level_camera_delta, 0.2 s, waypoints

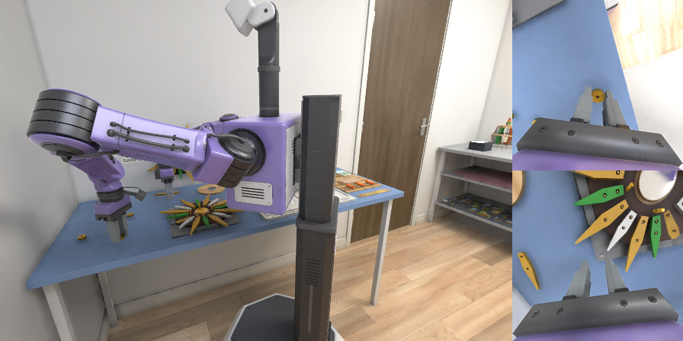R -372 387 945, -1 100 2, 33 2 -94, 29. L -437 405 665, -1 100 0, -15 0 -99, 23. Base. Camera 455, -1 29 96, 100 2 0

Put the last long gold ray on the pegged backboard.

R470500565502504501500 L500500500500500500478 B500500500
